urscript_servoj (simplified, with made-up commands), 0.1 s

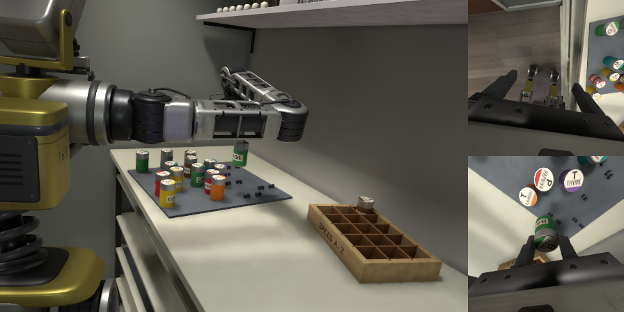R joints 93 85 -78 108 -95 111 -57, 348 -467 179, -5 -20 -98, 98 -22 0, 42. L joints 118 20 -91 92 -64 97 -106, 402 37 272, 0 0 -100, 0 -100 0, 110. Torso joints 390. Base. Camera -685 -275 444, 95 -16 -27, -14 -99 10
right: servoj([1.6231, 1.4862, -1.3577, 1.8786, -1.6606, 1.9409, -0.9990])
right: rq_move(158)
left: servoj([2.0513, 0.3500, -1.5920, 1.6094, -1.1112, 1.6926, -1.8577])
left: rq_move(0)
set_torso([0.390])
set_base([0.000, 0.000, 0.0000])

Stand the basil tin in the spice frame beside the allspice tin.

right: servoj([1.6065, 1.6270, -1.3381, 1.8318, -1.6991, 1.9292, -1.1067])
right: rq_move(171)
set_base([0.000, 0.000, 0.0003])
